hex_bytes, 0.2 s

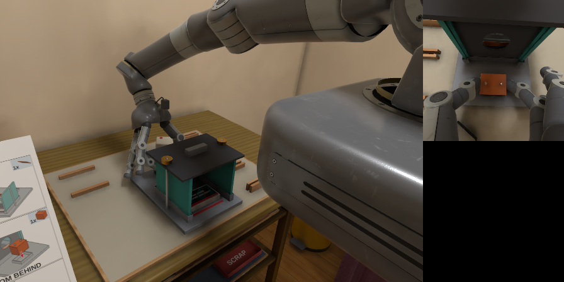R -100 439 723, 39 78 -48, -76 -2 -65, 42, tips 0 -34 175, 30 96 176, 0 31 177, -30 106 172. Base. Camera 504, 3 45 89, 100 -7 0

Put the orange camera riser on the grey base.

800800800800800800D0C80074784480080080080090E87F8007EC80A800800800
